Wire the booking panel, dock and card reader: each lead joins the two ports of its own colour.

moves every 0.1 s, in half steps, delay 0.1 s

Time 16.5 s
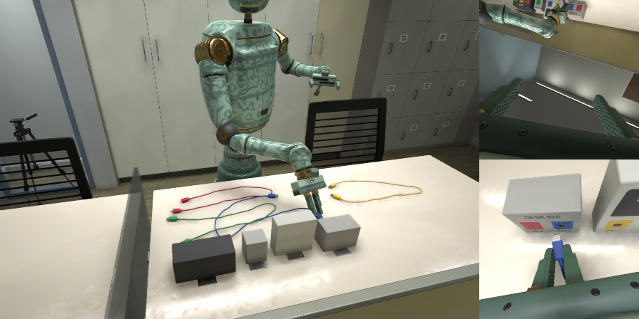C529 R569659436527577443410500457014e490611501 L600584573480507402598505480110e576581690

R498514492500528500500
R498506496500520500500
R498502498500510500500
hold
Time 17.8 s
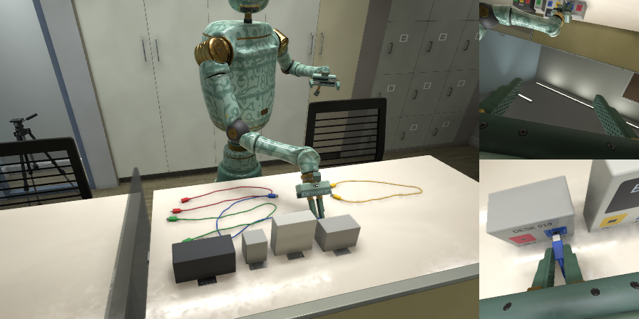C529 R570662432514576437402499478014e500609503 L600584573480507402598505480110e576581690

R500500490
R502500490
R503496488
R503496486
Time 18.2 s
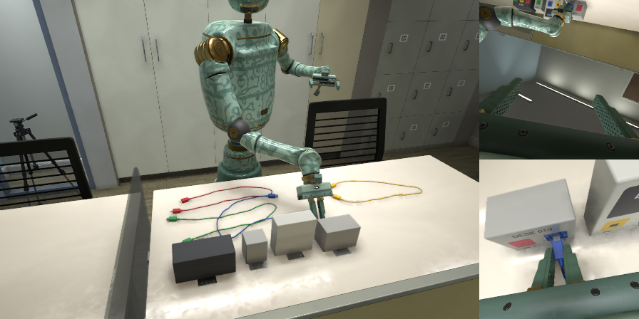C529 R570662430513577437402499478014e501608501 L600583573480507402598505480110e576581690

R505496484
R505496484
R505496480496498498500
R505496476
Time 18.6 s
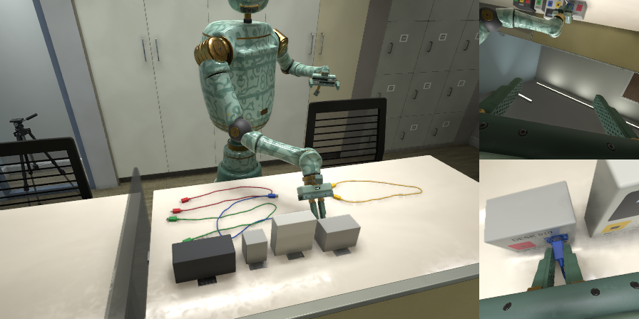C529 R570662429513577438402499478014e502607501 L600583573480507402598504480110e576581690

R505496474
R500500498500500500500
R500500498498500500500
hold
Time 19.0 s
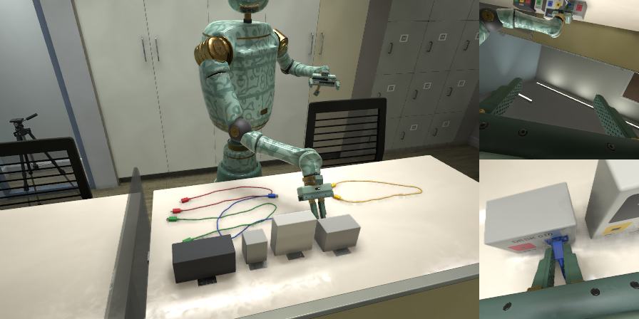C529 R570662429514577438403500478014e502607500 L600584573480507402598505480110e576581690

hold
hold
hold
R500496502498500500500
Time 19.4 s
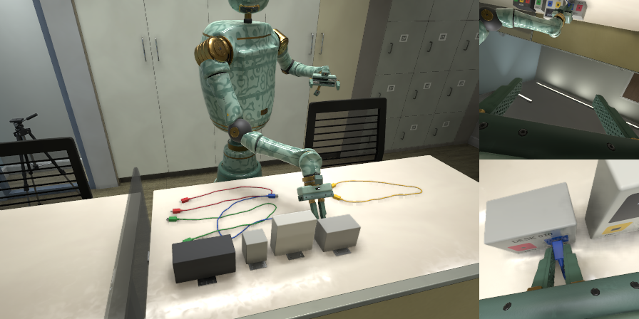C529 R570662429514577437402500478014e502607500 L600583573480507402598505480110e576581690

R500496504
R500496500
R502496496
hold
